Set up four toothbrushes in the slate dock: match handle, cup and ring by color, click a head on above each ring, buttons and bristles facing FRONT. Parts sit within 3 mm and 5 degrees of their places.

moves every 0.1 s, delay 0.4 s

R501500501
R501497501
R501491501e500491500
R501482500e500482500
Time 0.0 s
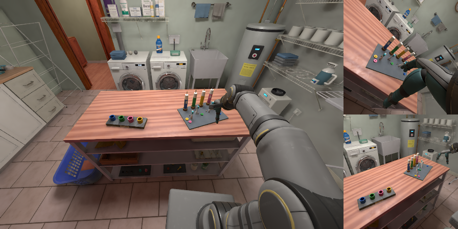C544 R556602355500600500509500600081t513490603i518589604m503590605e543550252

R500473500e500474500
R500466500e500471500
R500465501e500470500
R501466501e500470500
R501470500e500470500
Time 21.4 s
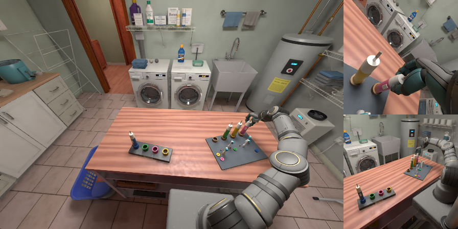C544 R630648381500600500502500600023t513520605i520556606m505556606e593599287

hold
R500498500t500505499m500497499
R500486500
R499470501
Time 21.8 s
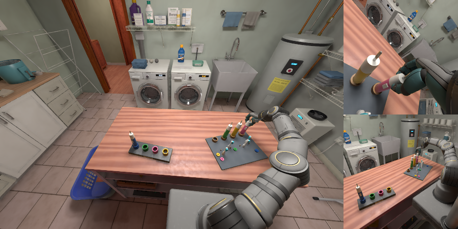C544 R630648381500600500502500600022t513522604i520557605m505556606e593599287

R495450503
R488436506
R475435511501499500500m500496499
R462441516500498500500t499506499
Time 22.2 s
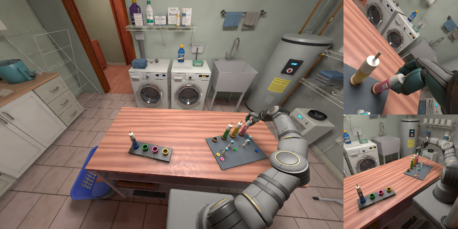C544 R630647381500600500502500600022t513522605i520557605m505556606e593598287

R446456521500496500500
R433470523500496500500i500497499
R423485522500495500500e487475496
R418495519500495500500
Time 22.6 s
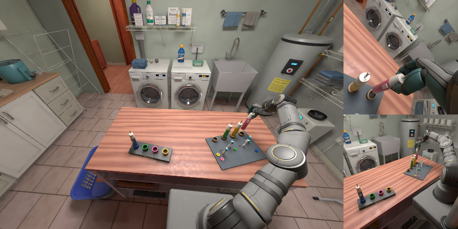C544 R626629383500600500501500600022t513522605i520557605m505556606e589593290

R415503513500495500500
R414506507500495500500
R414508499500495501500
R415509492500495501500
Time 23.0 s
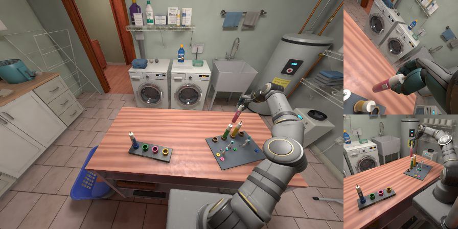C544 R606620390501600500497500600022t512522605i520556605m506556606e584585291

R416509486500496501500e480473486
R416508481500496501500e478473486
R417507477500496500500e475473486
R418506473500496500500t501506498m500496498e471473486
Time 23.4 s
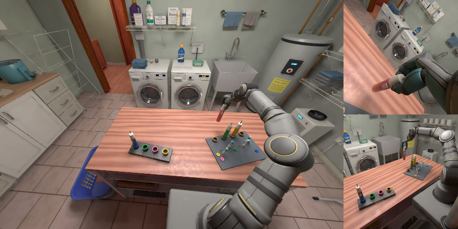C544 R580622392501600500492500600022t512522605i520556605m506556606e579577289

R419505470500496500500
R420505467
R421504465500497501500
R422503463500497501500
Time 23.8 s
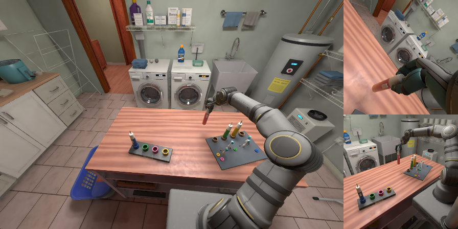C544 R554624387501600501488500599022t512522605i520556605m506556606e572569285

R423502462
R424501461499497500500
R424501460e466489485
R425501459499498500500e469492488
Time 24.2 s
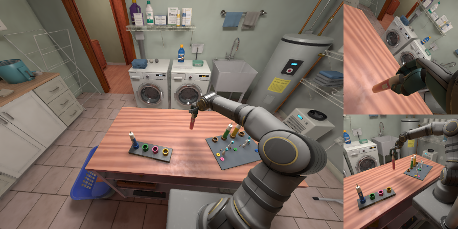C544 R530626377500600501484499599022t513522604i520556605m506555605e562560280

R425502458500498500500e473494491
R426503458500498500500
R429507459500498501500
R434511462
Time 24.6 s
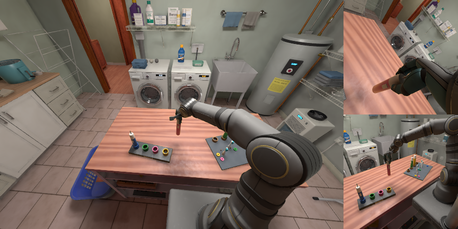C544 R506626366500600500482500598022t513522604i520556605m506555605e550555275

R448517469500499501500
R464520478
R480517488
R491510494
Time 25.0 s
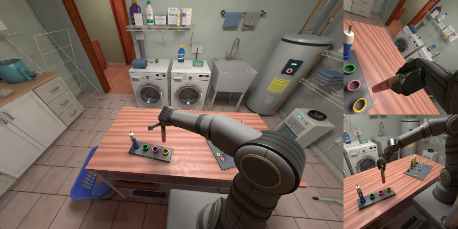C543 R487625355501600500480500598022t513522604i520556605m506555605e545550275

hold
hold
hold
hold
